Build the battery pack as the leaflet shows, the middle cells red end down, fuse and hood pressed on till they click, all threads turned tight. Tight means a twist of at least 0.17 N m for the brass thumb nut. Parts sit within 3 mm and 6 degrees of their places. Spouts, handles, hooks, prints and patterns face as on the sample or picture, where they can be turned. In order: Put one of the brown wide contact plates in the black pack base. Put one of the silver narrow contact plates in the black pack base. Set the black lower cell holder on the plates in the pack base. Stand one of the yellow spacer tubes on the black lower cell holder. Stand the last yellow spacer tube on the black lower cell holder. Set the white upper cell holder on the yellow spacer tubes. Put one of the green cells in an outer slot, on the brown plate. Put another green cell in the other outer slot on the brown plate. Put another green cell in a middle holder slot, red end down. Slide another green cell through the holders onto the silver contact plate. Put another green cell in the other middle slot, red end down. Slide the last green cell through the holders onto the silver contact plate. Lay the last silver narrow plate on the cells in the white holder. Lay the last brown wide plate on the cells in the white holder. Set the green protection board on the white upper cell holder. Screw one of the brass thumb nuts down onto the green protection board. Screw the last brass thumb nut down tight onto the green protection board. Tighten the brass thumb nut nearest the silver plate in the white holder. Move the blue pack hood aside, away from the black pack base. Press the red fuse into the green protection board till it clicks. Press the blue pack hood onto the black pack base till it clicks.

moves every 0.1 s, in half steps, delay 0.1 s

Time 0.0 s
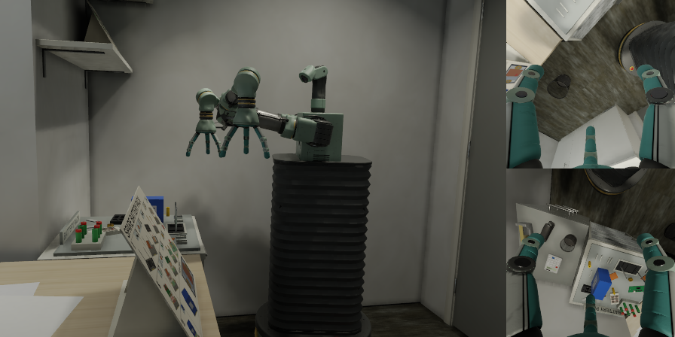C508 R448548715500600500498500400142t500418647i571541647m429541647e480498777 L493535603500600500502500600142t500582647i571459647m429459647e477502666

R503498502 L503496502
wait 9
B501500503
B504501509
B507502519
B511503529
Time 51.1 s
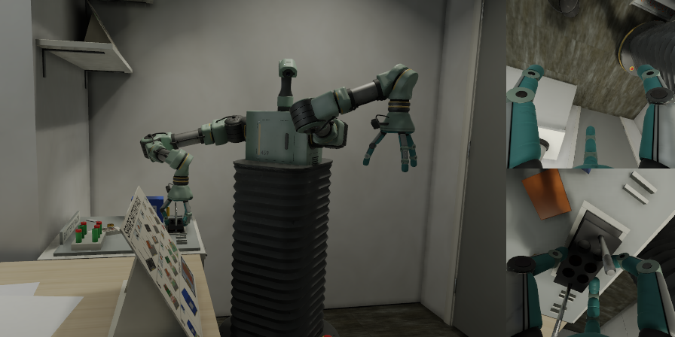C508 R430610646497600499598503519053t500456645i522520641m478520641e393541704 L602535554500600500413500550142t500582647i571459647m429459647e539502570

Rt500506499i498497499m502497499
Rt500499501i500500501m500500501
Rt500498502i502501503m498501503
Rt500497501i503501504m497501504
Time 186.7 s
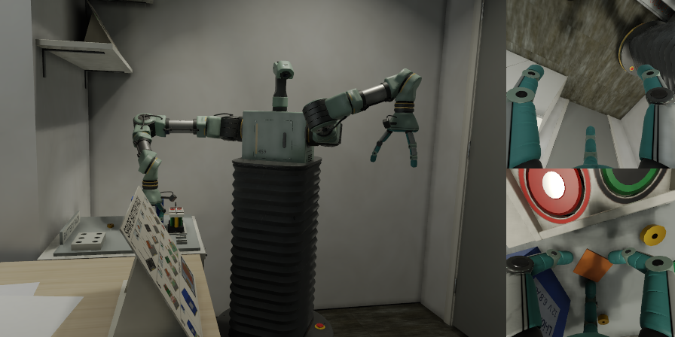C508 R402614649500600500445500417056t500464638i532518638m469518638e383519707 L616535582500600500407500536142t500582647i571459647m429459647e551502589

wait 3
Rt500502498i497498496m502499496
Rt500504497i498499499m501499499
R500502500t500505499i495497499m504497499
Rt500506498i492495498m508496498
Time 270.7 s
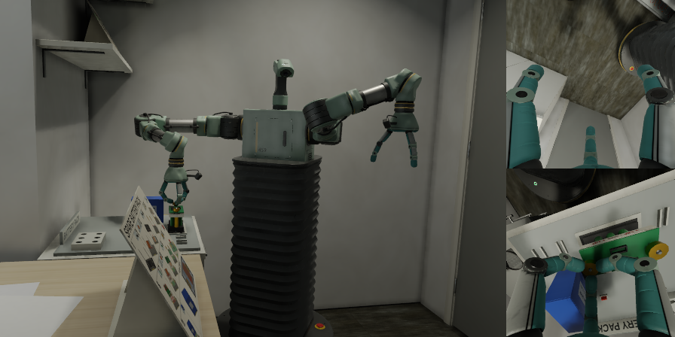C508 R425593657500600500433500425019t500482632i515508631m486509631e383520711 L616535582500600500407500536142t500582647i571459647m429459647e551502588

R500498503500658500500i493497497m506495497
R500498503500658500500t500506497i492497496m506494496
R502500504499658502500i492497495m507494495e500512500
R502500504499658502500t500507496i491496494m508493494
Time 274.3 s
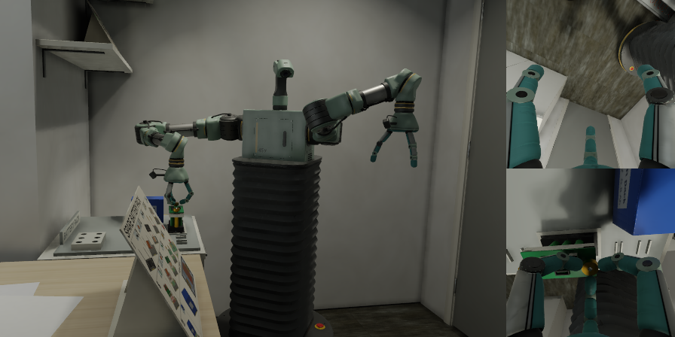C508 R425593657500600500528500596026t500479632i518510632m482511633e384527713 L616535582500600500407500536142t500582647i571459647m429459647e552502588

R500498500500342500500
R500498500500342500500
R502498501500342500500
R502498501500342500500e500480490
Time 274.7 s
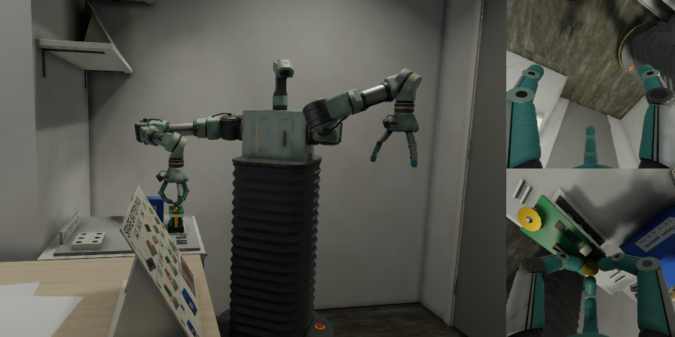C508 R425593657500600500437500577026t500479632i518510632m482511633e383525713 L616535582500600500407500536142t500582647i571459647m429459647e552502588

R500496500500342500500
R500496500500342500500
R500496500500344500500
R502498501500344500500
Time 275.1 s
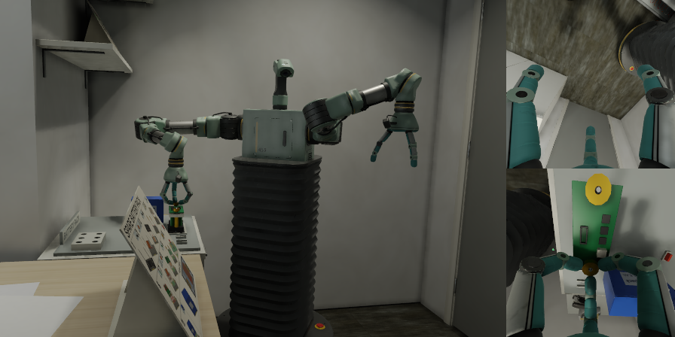C508 R425593657500600500400500503026t500479632i518510632m482511633e383521712 L616535582500600500407500536142t500582647i571459647m429459647e551502588

R503498500500342500500
R503498500500342500500
R503498500500342500500
R502496501500342500500
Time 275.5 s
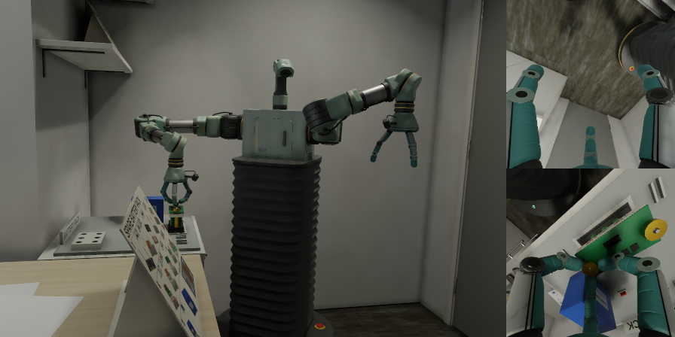C508 R425593657500600500425500434026t500479632i518510632m482511633e383520711 L616535582500600500407500536142t500582647i571459647m429459647e551502588

R502496501500350500500e501478488 Le497504500
R503496502500390500500
R502498501499436502500
hold
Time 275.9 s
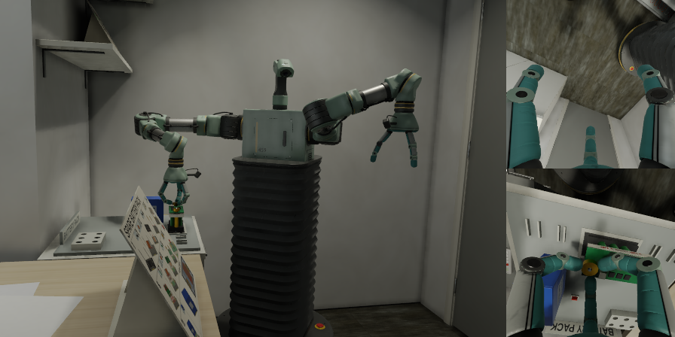C508 R425593657500600500496500400026t500479632i518510632m482510633e383517711 L616535582500600500407500536142t500582647i571459647m429459647e551502588

R502498501
hold
hold
R502496501500548500500t500501500m501500500
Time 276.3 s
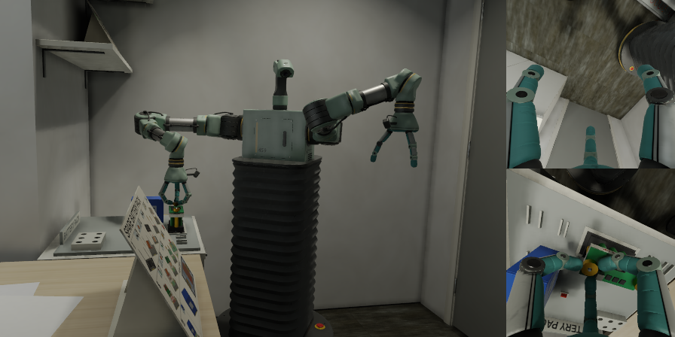C508 R425593656500600500507500400026t500479632i518510632m482510633e383517710 L616535582500600500407500536142t500582647i571459647m429459647e551502588

R502498501500596500500t500507497i491495495m509495495
R500498503500638500500t500503500i498499500m503498500
R500498503500652500500t500503499i496498498m504497498
R500498503500656500500i498499499
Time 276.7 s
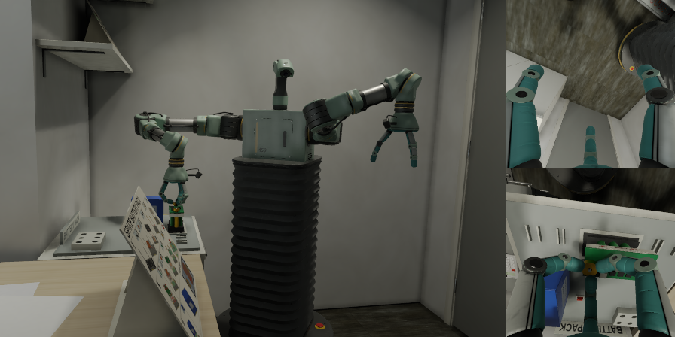C508 R425593657500600500470500405019t500481632i515508631m485509631e383518711 L616535582500600500407500536142t500582647i571459647m429459647e551502588

R500500503500658500500t500503499i497499499
R500500503500658500500
R502498504500658500500m503497498
R502500504500658500500t500503498i496498498m504496497e499514504
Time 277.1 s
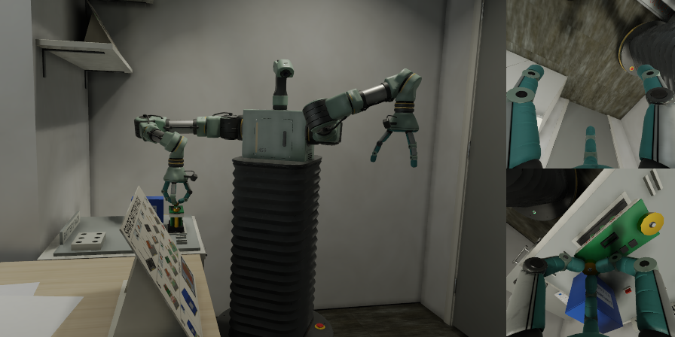C508 R425593657500600500408500460019t500482632i515508631m485509632e383521712 L616535582500600500407500536142t500582647i571459647m429459647e551502588

R502500504500658500500t500504498i495498498m505495497
R502500504499658502500i494497497m505495496
R502500504499658502500t500505498m506495496
R505500504499658502500t500505497i493497496m507494495
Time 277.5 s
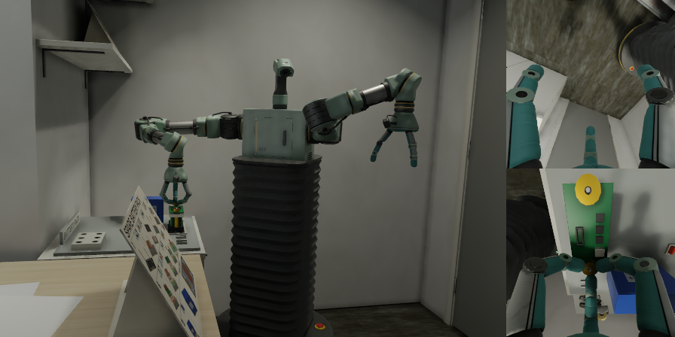C508 R425593657500600500410500543019t500482632i515508631m485509632e383523712 L616535582500600500407500536142t500582647i571459647m429459647e551502588

R505500504500658500500t500506497i492496496e500516500
R505500504500658500500t500507496i491496495m508493494
R503500502500658500500
R506500502500658500500t500508495i490495494m509492493
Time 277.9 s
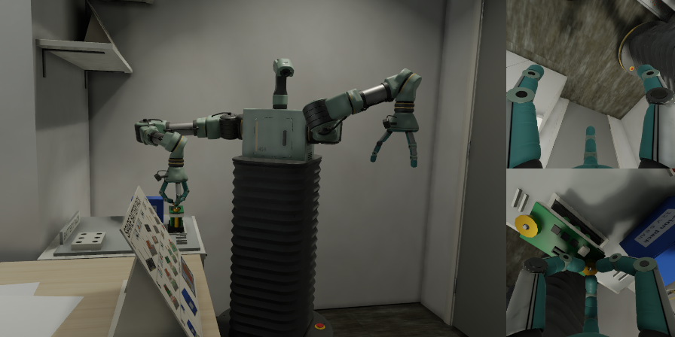C508 R425593657500600500484500599019t500482632i515508631m486510632e384526713 L615535582500600500407500536142t500582647i571459647m429459647e551502588

R506500502500658500500i489495493m510492492
R504500501500658500500e501512496
R504500501500658500500t500509494i488494492m511491491
R504500501500658500500
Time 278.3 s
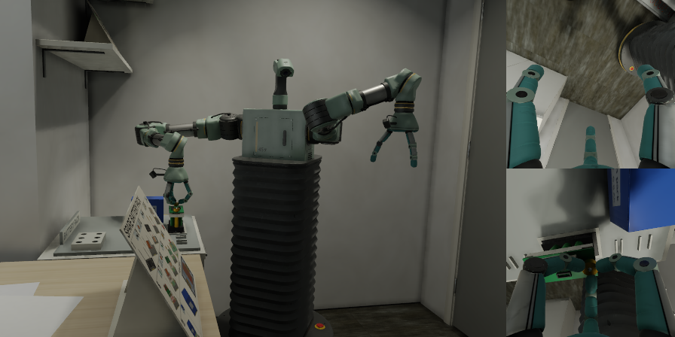C508 R425593657500600500556500583019t500482632i515508631m486509631e384528713 L616535582500600500407500536142t500582647i571459647m429459647e551502588

R506498499500658500500t500510493i486494491m512490490
R503500500500658500500
R503500500500658500500t500512493i485493490m514490489
R503498500499658502500
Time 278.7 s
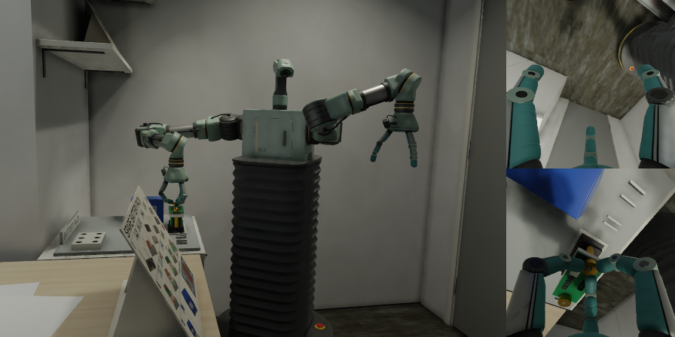C508 R425593657500600500599500512019t500482632i515508631m485509631e384531714 L616535582500600500407500536142t500582647i571459647m429459647e551502588

R501498498499658502500t500513492i484492489m515489488
R501500498500656500500i484492488m516489487
R501500498500642500500t500510494i488494492m513491491
R501500498500562500500t500503498i496498497m505497497
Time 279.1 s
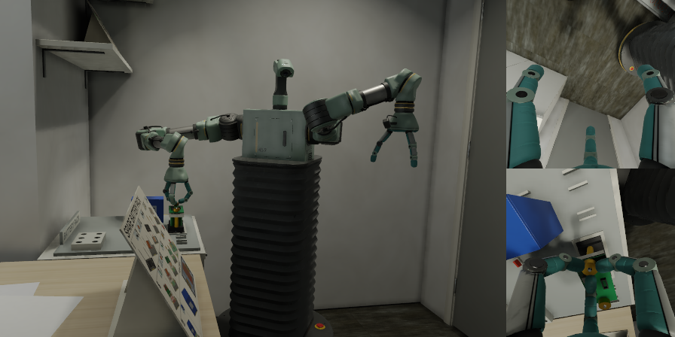C508 R425593657500600500574500433019t500482632i514508631m485509632e385534714 L616535582500600500407500536142t500582647i571459647m429459647e551502588

R503500500500470500500t500499500i501500500m499500500
R502500501500394500500t500498500i502501500m498501500e496482495
R502498501500358500500t500497500i503502500m498502500
R502498501500346500500m498502500
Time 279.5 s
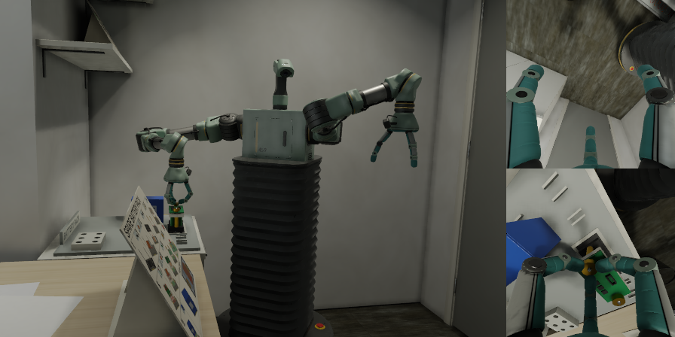C508 R425593657500600501566500425020t500481632i515508631m484509631e385535714 L616535582500600500407500536142t500582647i571459647m429459647e551502588

R503498502500344500500i501501500
R503498502500344500500i501501501m499500501
R502496504500344500500m499500501
R500496503500342500500
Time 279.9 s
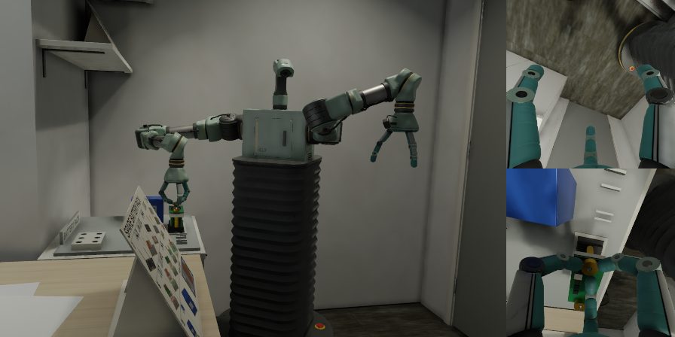C508 R425594657500600500600500499025t500479632i517510631m482510632e384532713 L616535582500600500407500536142t500582647i571459647m429459647e551502588

R500496503500342500500i501500501
R500498503500344500500
R500498503500344500500
R500498503500344500500e497480498
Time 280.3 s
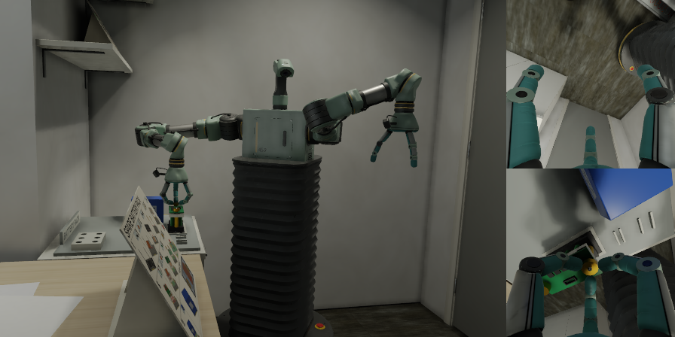C508 R425593657500600500566500575026t500478632i518510632m482510632e384529713 L616535582500600500407500536142t500582647i571459647m429459647e551502588

R500498503500344500500
R502498501500344500500t500500501
R500496500500344500500
R500496500500344500500
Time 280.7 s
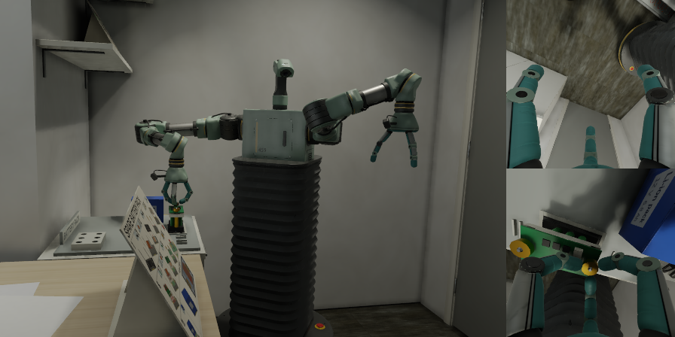C508 R425594657500600500478500597026t500478633i518510633m482510632e383526713 L616535582500600500407500536142t500582647i571459647m429459647e551502588

R500496500500344500500
R500498500500344500500
R500498500500342500500e500482490
R500498500500342500500
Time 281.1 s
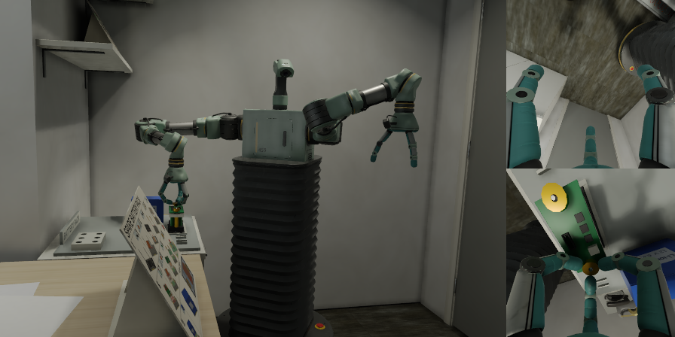C508 R425593657500600500418500557026t500478633i518510633m482510632e383524713 L616535582500600500407500536142t500582647i571459647m429459647e551502588

R502496501500342500500
R502498501500344500500
R502498501500344500500
R502498501500344500500
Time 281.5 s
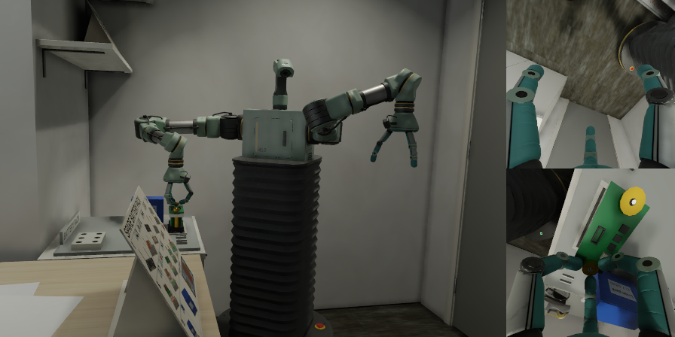C508 R425593657500600500403500475026t500478633i518510633m482510632e383521712 L616535582500600500407500536142t500582647i571459647m429459647e551502588

R503496500500344500500e500480487
R503496500500344500500
R503498500500352500500
R502498501500390500500
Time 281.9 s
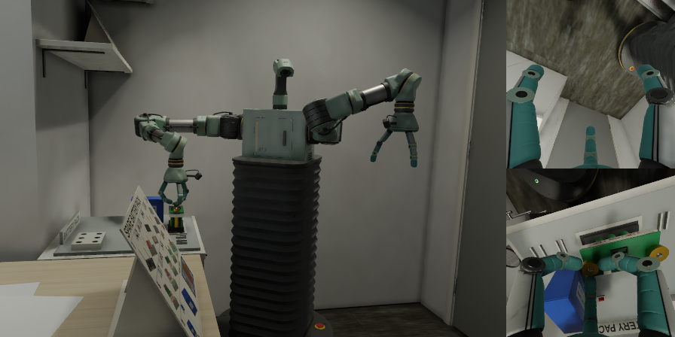C508 R425593657500600500455500411026t500478633i518510633m482510632e383519711 L616535582500600500407500536142t500582647i571459647m429459647e551502588

hold
hold
hold
hold
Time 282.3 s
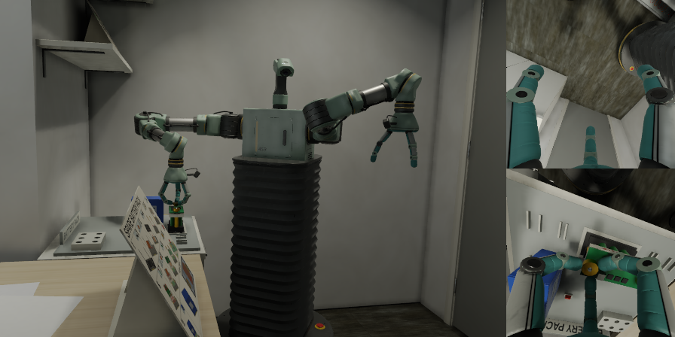C508 R425593657500600500501500400026t500478633i518510633m482510632e383517711 L616535582500600500407500536142t500582647i571459647m429459647e551502588

R502498501499500502500
hold
hold
hold
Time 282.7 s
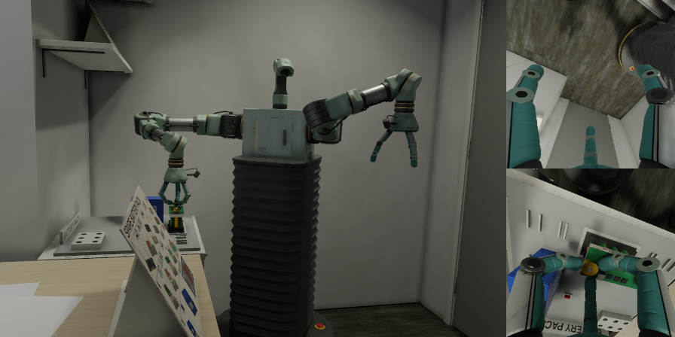C508 R425593657500600500501500400026t500478633i518510633m482510632e383517711 L616535582500600500407500536142t500582647i571459647m429459647e551502588

R502498501500546500500t500501500i499500500m501500500
R502496501500594500500t500507496i491495495m509495495
R500496503500636500500t500504500i497498500m503499500
R500496503500652500500t500506497i492496496m507496496
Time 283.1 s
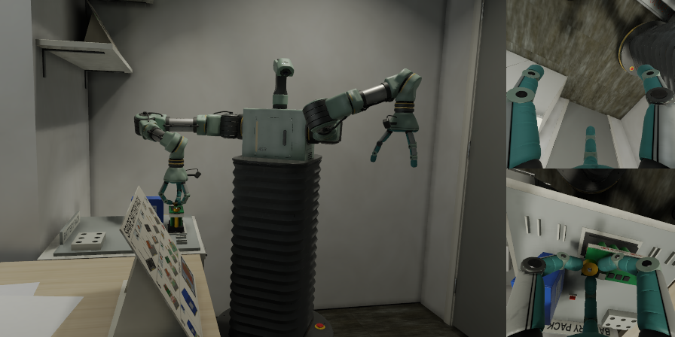C508 R425593656500600500475500403019t500481632i515508631m485509631e383519711 L616535582500600500407500536142t500582647i571459647m429459647e551502588

R500498503500656500500i494497497
R500500503500656500500t500504498i495498498m505495497e499512502
R500498503500656500500i494497497m505495496
R502498504500656500500t500505498m506494496
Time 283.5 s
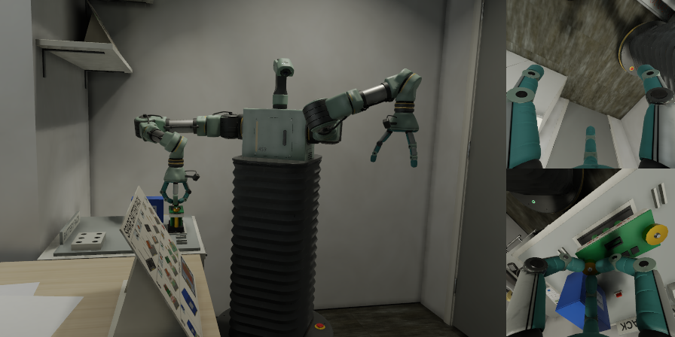C508 R425593657500600500416500445019t500482632i515508631m485510632e383521711 L616535582500600500407500536142t500582647i571459647m429459647e551502588

R502498504500658500500t500505497i493497496m507494495
R502500504499658502500t500506497i492496496
R502500504499656502500t500506496i491496495m508493494
R505498504499656502500t500507496i491495494m509492493
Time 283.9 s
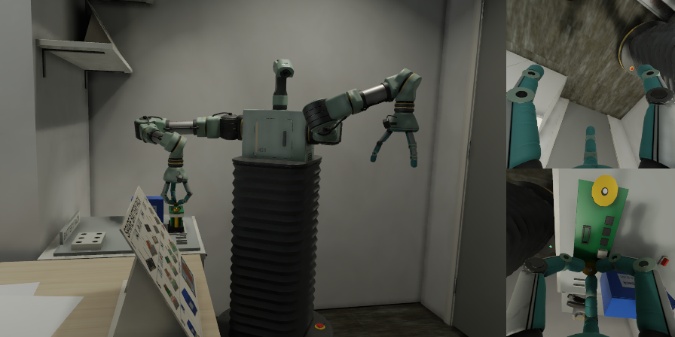C508 R425593657500600500407500537019t500482632i515508632m485510632e383523712 L616535582500600500407500536142t500582647i571459647m429459647e551502588

R505500504500656500500i490495494
R505498504500658500500t500508495i489495493m510491492e500514500
R503500502500656500500
R504498501500656500500t500509495i488494492m511490491
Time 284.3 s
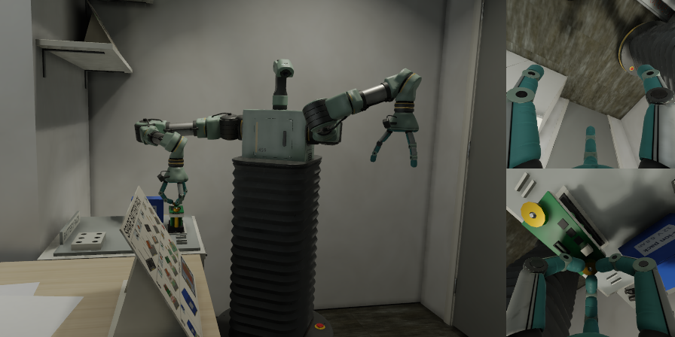C508 R425593657500600500466500594019t500482632i515508632m486510632e383526713 L615535582500600500407500536142t500582647i571459647m429459647e551502588

R504498501500656500500t500509494i487494491m512490490
R504498501500658500500t500510494i486494491
R504498501500658500500m512489490e502512494
R504498501500658500500i486495491
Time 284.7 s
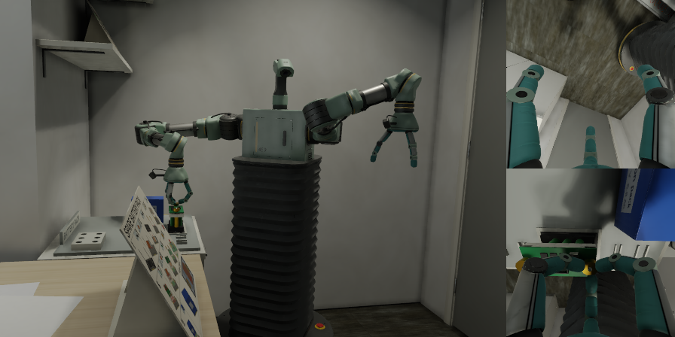C508 R425593657500600500549500587019t500482632i515508632m486510632e384529713 L615535582500600500407500536142t500582647i571459647m429459647e551502588

R504498501500656500500t500509494m511489490
R503498500499656502500
R503498500500656500500i487496492m510489491
R503498500500658500500
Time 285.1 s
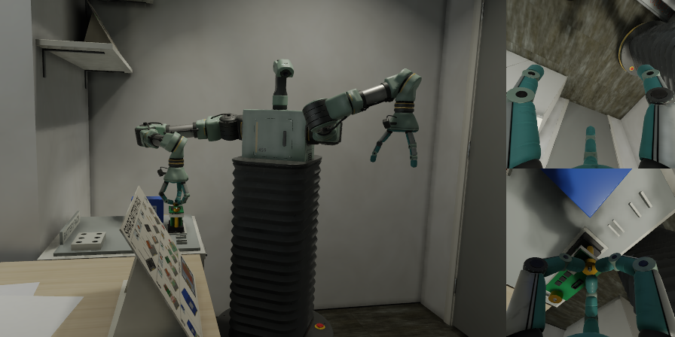C508 R425593657500600500595500532019t500482632i515508632m486510632e384530714 L615535582500600500407500536142t500582647i571459647m429459647e551502588

R501498498500658500500t500509495
R503498500500650500500i486497492
R502498501500610500500
R502498501499564502500
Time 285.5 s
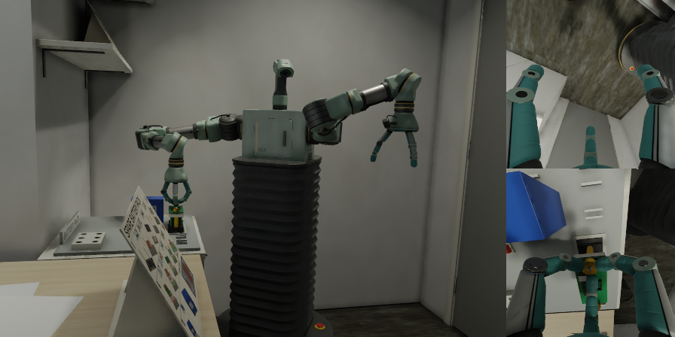C508 R425593657500600500587500450019t500482632i516507632m487510632e384533714 L615535582500600500407500536142t500582647i571459647m429459647e551502588

Rt500508495i487498492m508489491
Rm507487491
R503498502500504500500i487500493
hold
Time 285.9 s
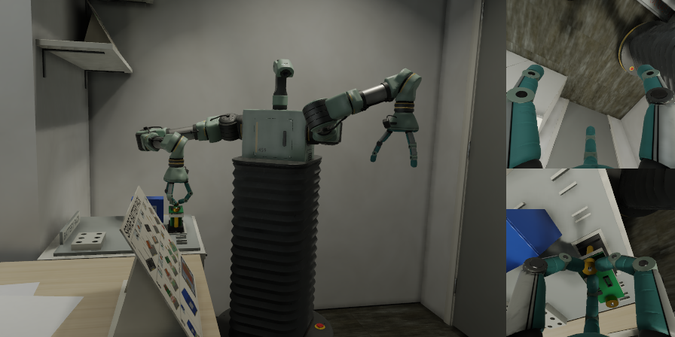C508 R425593657500600500570500429019t500482632i515507632m487511632e385534714 L616535582500600500407500536142t500582647i571459647m429459647e551502588

Rt500509495i486499493m507486491
hold
R502498501500498500500t500505498i493499497m505494496
R502500501500492500500t500500499i500499500m501500500
R502500501500490500500t500498500i502501500m499501500
Rt500497500i503502500m497502500
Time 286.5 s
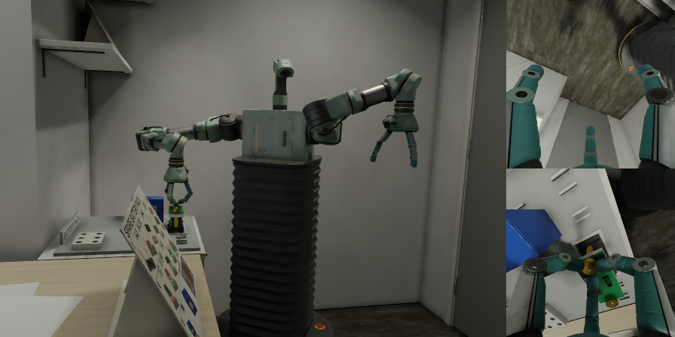C508 R425593657500600500571500430019t500481632i515508632m487511632e385534714 L616535582500600500407500536142t500582647i571459647m429459647e551502588

R502498501500474500500
R502496501500434500500m497501500
R502494501500392500500i501501500m497499500
R503496502500360500500
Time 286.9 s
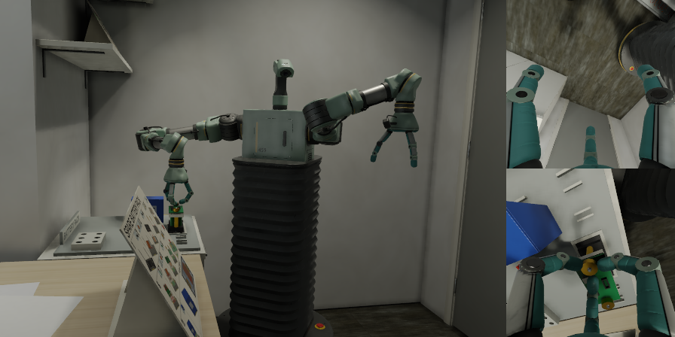C508 R425593657500600501579500439025t500479632i517510632m484513632e385534714 L616535582500600500407500536142t500582647i571459647m429459647e551502588

R502496504500346500500e496476495
R502498504500340500500m499499500
R500498503500368500500
R502504501
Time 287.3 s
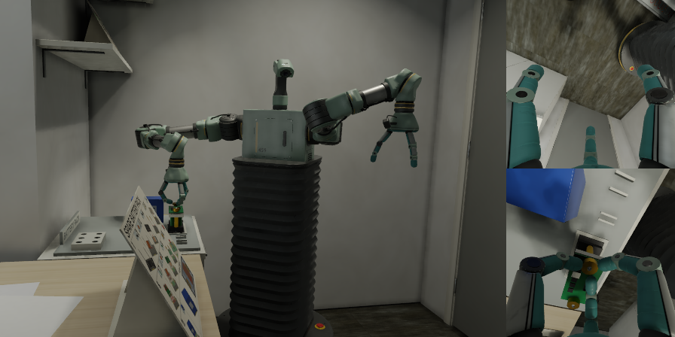C508 R425593657500600500597500524026t500478632i518510632m482511632e384530713 L616535582500600500407500536142t500582647i571459647m429459647e551502588

R502504501500466500500t500505500i496498500m504497500
R502504501498494499500
R502500501498504499500t500499500
R503500502500506500500t500504497i495497496m505497496
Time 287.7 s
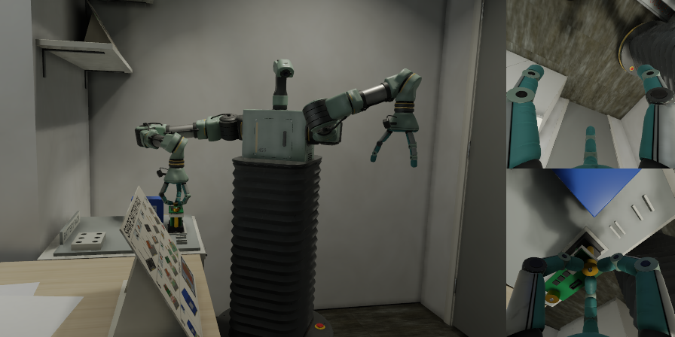C508 R425594657500600500589500546021t500481633i516509632m485509633e384530714 L615535582500600500407500536142t500582647i571459647m429459647e551502588

R503500502500516500500t500514491i483490486m517491486
R502500501500532500500t500522484i474485474m525486474
R502498501500548500500t500523482i472484471m526485472
R503498502500558500500
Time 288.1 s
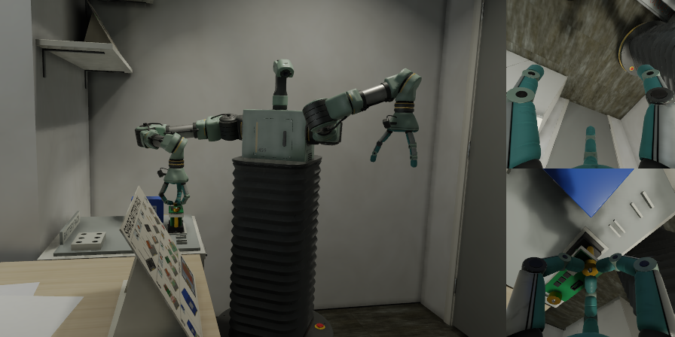C508 R425594657500600500593500537019t500481631i516508631m487509631e384531713 L616535582500600500407500536142t500582647i571459647m429459647e551502588

R503498502500562500500m525484473
R503498502500562500500t500522483i471487473m523483475
R502500504500552500500t500520484i471489475m520483477
R502500504500536500500t500519486i472491478m518483480
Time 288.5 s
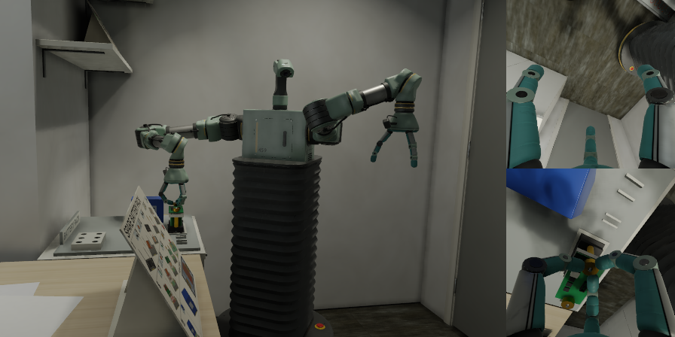C508 R425594656500600500599500510019t500482632i518505631m489511631e384532713 L616535582500600500407500536142t500582647i571459647m429459647e552502588

Rt500518487i473493479m516483481
Rt500517488i474494481m515483483
R502500504t500516489m514483484
Ri474495482m513483484
